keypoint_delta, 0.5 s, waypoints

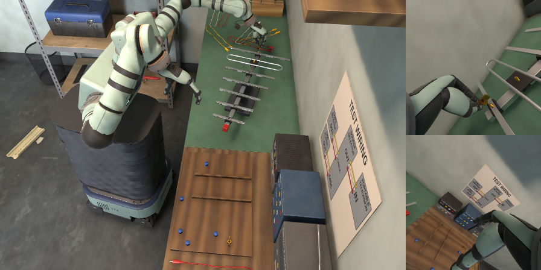R -64 681 738, 0 100 0, 95 0 -30, 81, tips 13 -10 103, 18 89 104, 3 90 105. L 276 991 1441, 8 100 -4, -94 9 34, 0, tips 13 -34 104, 14 -44 105, 5 -38 53. Base. Camera 1134, 0 76 65, 100 1 0

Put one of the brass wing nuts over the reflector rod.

R499500501501499499501499500t500500500i500500500 L500512497500500502500500502t502490496i502510496m500500500 B500500500
